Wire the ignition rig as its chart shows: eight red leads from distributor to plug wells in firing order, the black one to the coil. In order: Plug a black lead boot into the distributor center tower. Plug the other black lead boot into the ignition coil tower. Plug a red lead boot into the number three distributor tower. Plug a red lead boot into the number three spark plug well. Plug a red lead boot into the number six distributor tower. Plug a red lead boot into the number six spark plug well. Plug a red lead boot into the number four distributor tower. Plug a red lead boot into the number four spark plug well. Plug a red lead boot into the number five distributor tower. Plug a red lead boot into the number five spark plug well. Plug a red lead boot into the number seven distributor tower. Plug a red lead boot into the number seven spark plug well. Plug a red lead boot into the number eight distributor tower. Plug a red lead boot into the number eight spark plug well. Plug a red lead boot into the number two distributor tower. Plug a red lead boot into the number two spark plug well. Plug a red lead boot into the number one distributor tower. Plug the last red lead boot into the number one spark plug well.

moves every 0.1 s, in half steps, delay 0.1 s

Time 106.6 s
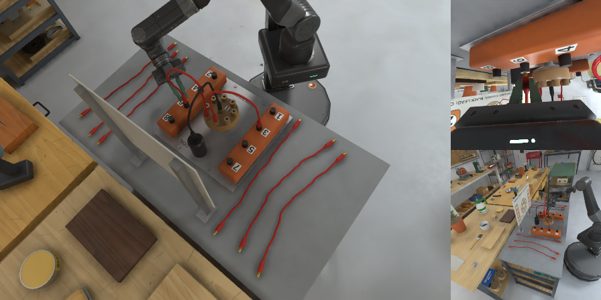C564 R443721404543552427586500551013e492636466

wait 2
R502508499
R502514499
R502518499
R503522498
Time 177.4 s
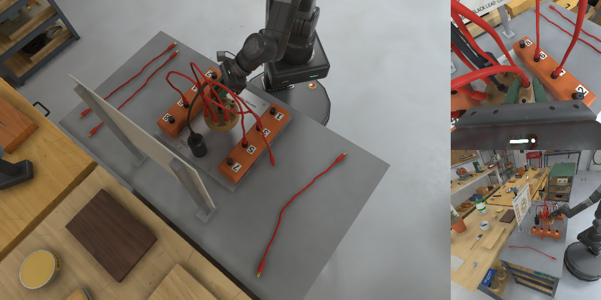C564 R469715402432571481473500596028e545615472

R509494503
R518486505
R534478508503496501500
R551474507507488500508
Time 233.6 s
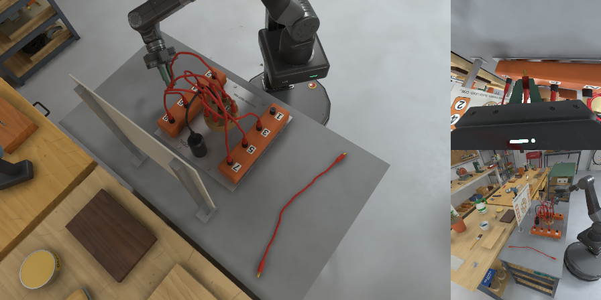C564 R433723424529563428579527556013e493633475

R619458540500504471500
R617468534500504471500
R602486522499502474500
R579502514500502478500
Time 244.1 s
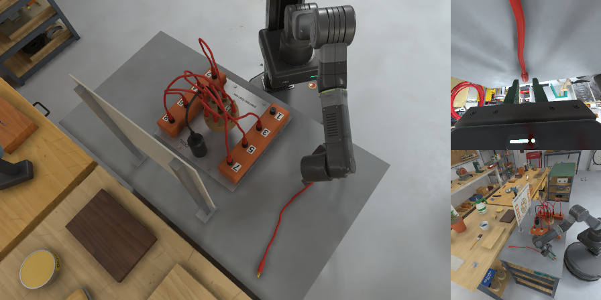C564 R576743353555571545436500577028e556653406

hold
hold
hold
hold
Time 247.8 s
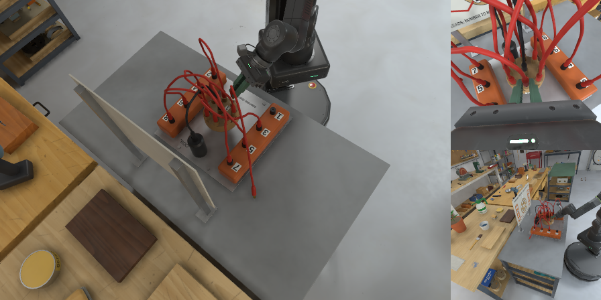C564 R486708397437571470457500590013e552613483

hold
R500500500
hold
hold
hold
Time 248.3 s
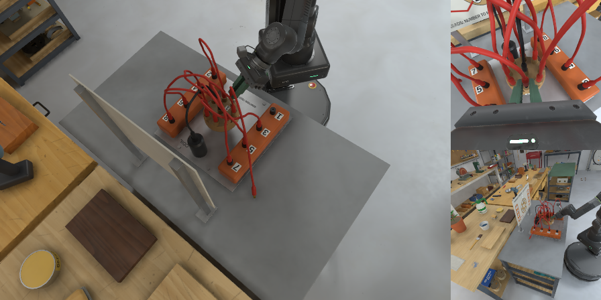C564 R486709397436571469457500590013e551613482

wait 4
R502500499
hold
hold
hold
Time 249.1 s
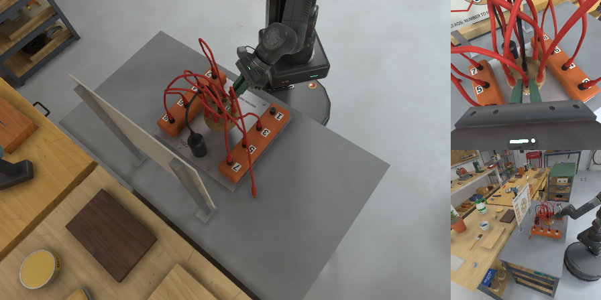C564 R486709396436571469457500590013e551613481

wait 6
R501504502
R501510502
R501514502
R500514500
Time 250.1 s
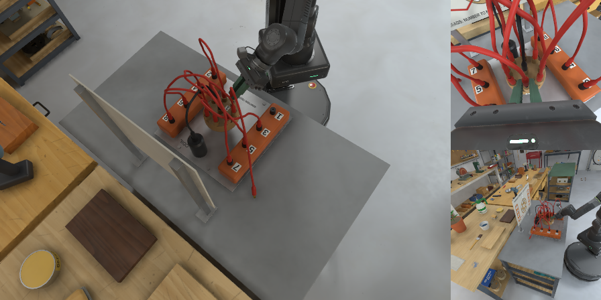C564 R486710396436571469457500590013e551613481

R500514500
R500512500
R501508502
R501504502
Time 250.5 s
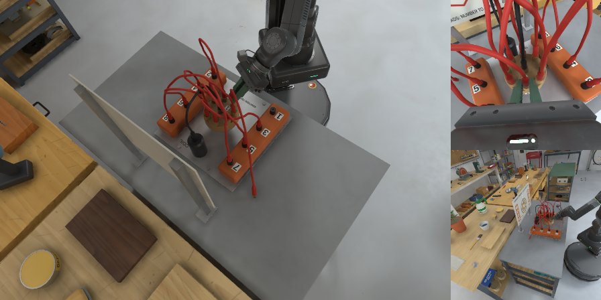C564 R486713396436571469457500590013e550614479

hold
hold
hold
hold
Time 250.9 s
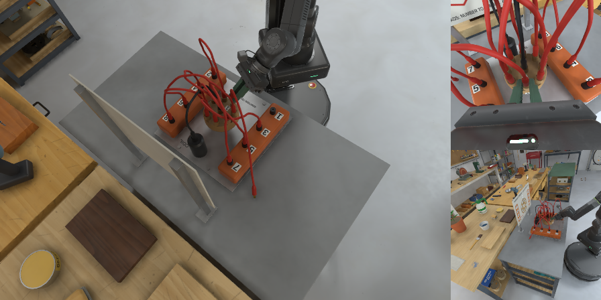C564 R486713396436570469457500590013e550614478

R501508502
R501514502
R501518502
R501520502
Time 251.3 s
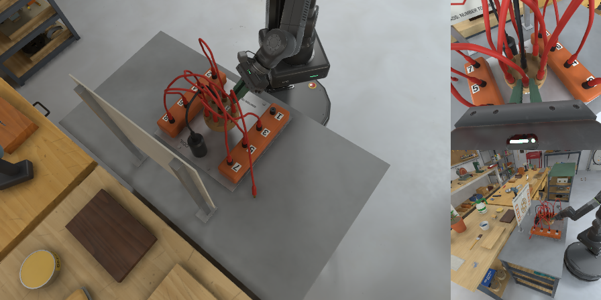C564 R486714396436570469457501590013e550614477

R501520502
hold
hold
hold
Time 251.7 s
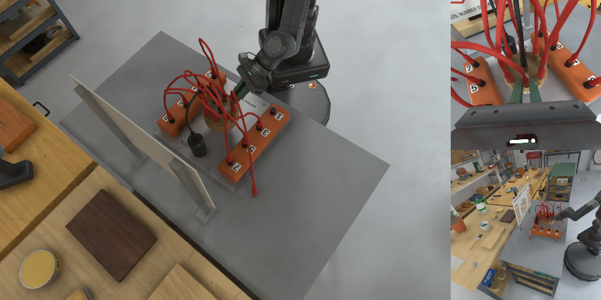C564 R486715396435570469457501590013e549614476

hold
R501504502
R501498502
R501496502
hold
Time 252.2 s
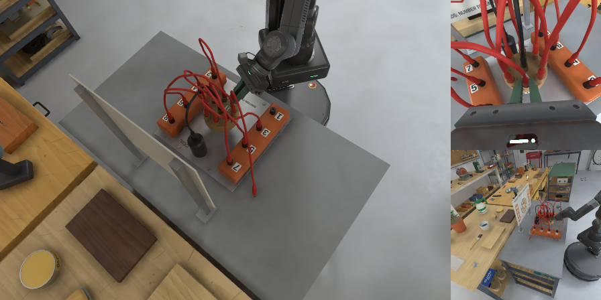C564 R486715396436570469457500590013e550614477

hold
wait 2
R501498502
hold
hold
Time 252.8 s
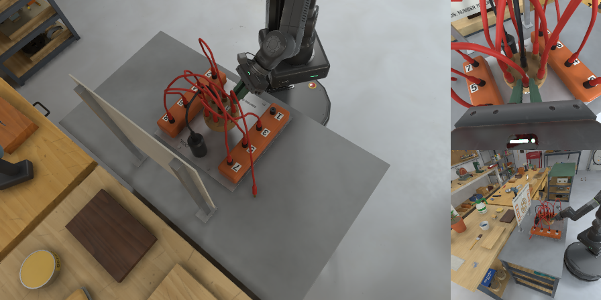C564 R486715396436571469457500590013e550614477

hold
hold
hold
hold
hold
R501500502500500500515
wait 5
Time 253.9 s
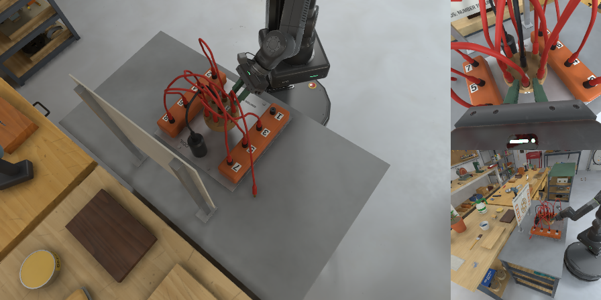C564 R486715397436571469457500590028e550614477

R503496501
R508492504
R517486508
R533482509506496501500
R549482508511490502508
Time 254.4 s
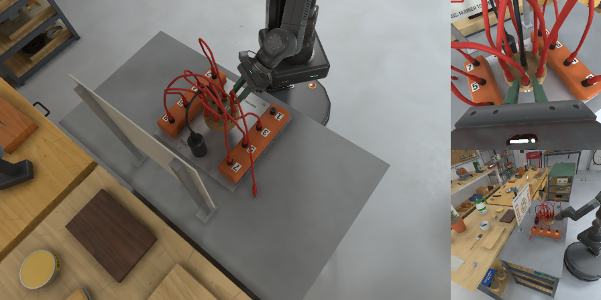C564 R489713398436571469457500590028e551613481

R565490497522482504500
R574500481534474504500
R581512462544464504500
R583520451549460505500
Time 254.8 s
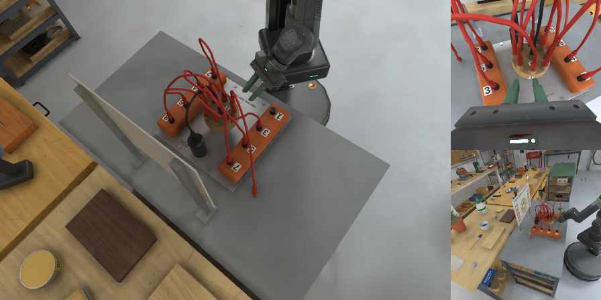C564 R501712396438574473446485583029e553613482

R577524443549458505500
R569528434548458503500
R553530425548458503500
R539530418549456505500
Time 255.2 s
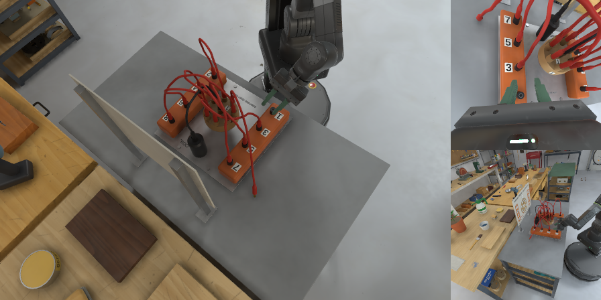C564 R519717382443580484424455547036e557617462

R521528413549456505500
R506528409547456505500
R496528406546454503500
R488528404546454503500
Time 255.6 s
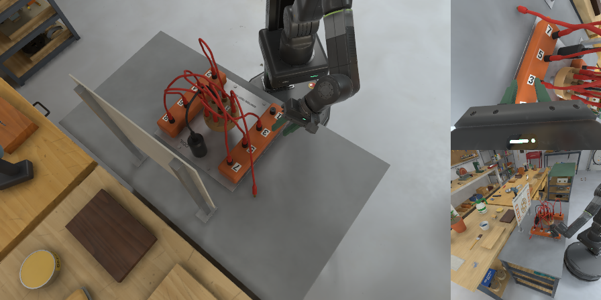C564 R523723366443582493418443508036e559623444

R482528403547454505500
R479530401545454506500
R479528401544452504500
R478528404544452504500
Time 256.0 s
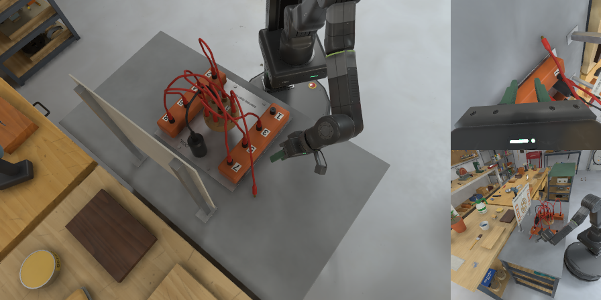C564 R519729344441581503425447460036e560637422

R480526410539454505500
R481524419534458504500
R487516441526470502500
R490510463517480503500
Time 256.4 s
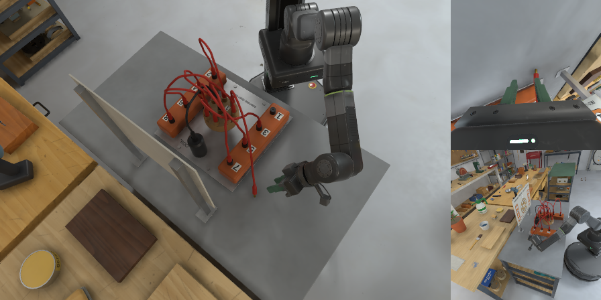C564 R515736322438578507448465422036e559659402

R496502483
hold
hold
hold
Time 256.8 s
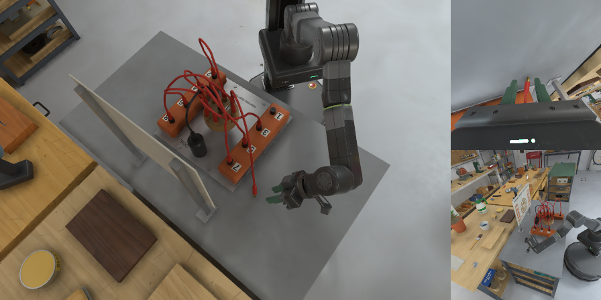C564 R514737319436577507453469417036e559661400

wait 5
R499498503
hold
hold
R498498504
R486502507495508506500
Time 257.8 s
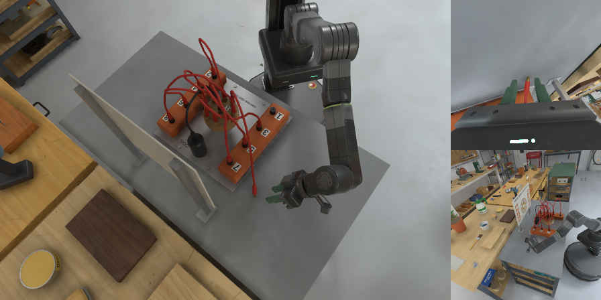C564 R514737319436577507453469417036e559661400

R469508514486518512500
R453514520481522515500
R445514525481522515500
R455512523490514510500
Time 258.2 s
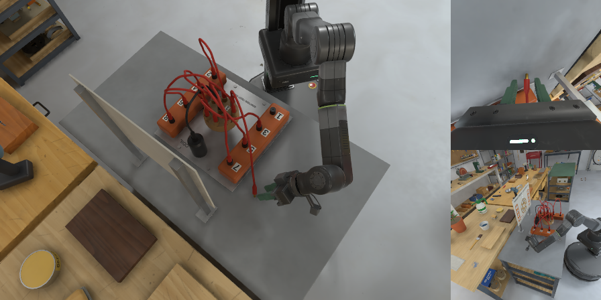C564 R506739322431572508446456428036e557661400

R472508519
R488502511498502501500
hold
hold
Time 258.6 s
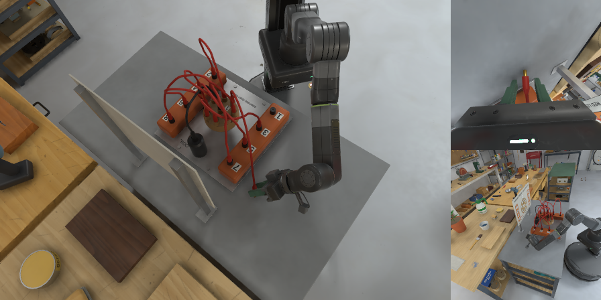C564 R501741325429570509444452432036e554660401

hold
hold
hold
hold
R501498502500500500464
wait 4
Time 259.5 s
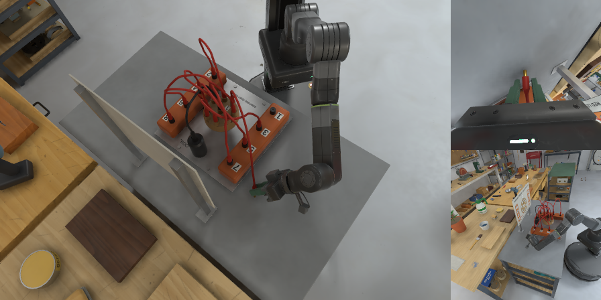C564 R501741325429570509444452432014e554660401

hold
R499494503
R499486503
R499476503
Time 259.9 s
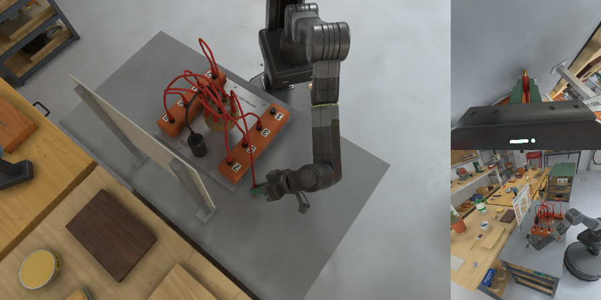C564 R500740325429570509444452432013e554660401

R501464502
R501466502
hold
hold
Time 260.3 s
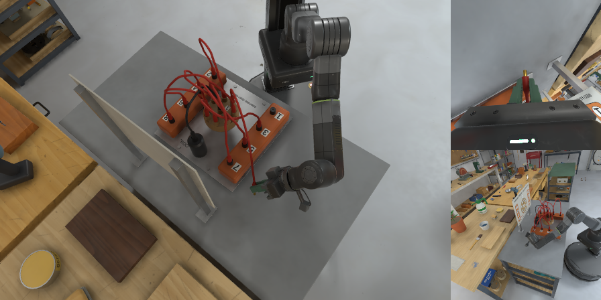C564 R500734325429570509444452432013e554657403

hold
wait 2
R507492517504498499500
R514484534508496502500
R525472558515496504500
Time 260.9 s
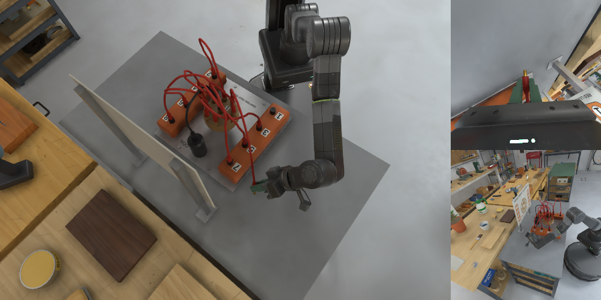C564 R501734326429570510445454431013e554657403

R535464580522494504500
R540458598527492504500
R542456607527492504500
R543456609528492505500
